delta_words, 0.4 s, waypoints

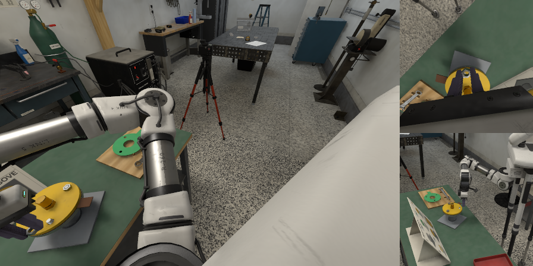R -402 407 103, 0 100 1, -77 1 -64, 18. Base. Camera 574, 0 68 73, 100 0 0

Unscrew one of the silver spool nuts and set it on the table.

R right 13 down 63 near 67 cw 43 close 6 B500500500
